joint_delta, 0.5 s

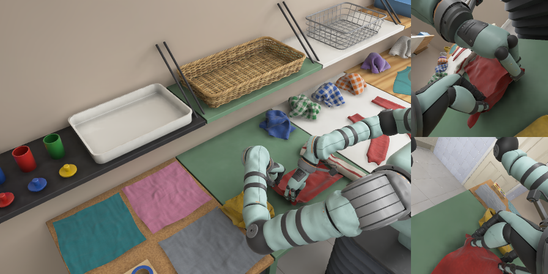R joints 56 21 -69 96 75 -61 5, 365 102 44, 1 3 -100, 1 100 3, 0, tips 11 33 106, 17 43 106, 4 44 106. L joints 38 35 -35 93 99 -87 -26, 452 104 44, 0 0 -100, 1 100 0, 0, tips 12 -31 105, 17 -43 106, 4 -42 105. Torso joints 237. Base. Camera -146 796 1028, 64 -42 -65, -58 -81 -4

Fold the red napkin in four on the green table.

R503509502515505494509500t504525490i499486494m500493496 L509500495506500495517500t503476490i500514494m500506497 B500500500
